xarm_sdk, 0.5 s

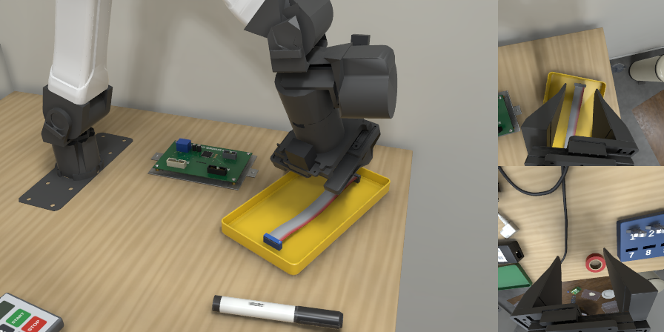R 400 -297 915, -5 -4 -100, -4 100 -4, 75. L 446 397 858, 17 42 -89, 94 -35 1, 50. Camera 528 -206 1235, -30 77 -56, 94 35 -1
right.set_servo_cartesian([399.6, -297.1, 915.5, -177.7, -2.9, -177.9])
right.set_gripper_position(850)
left.set_servo_cartesian([446.1, 396.7, 857.9, 179.2, -26.8, 69.8])
left.set_gripper_position(564)

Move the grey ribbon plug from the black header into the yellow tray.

left.set_servo_cartesian([446.2, 396.7, 895.4, 179.0, -26.9, 69.9])
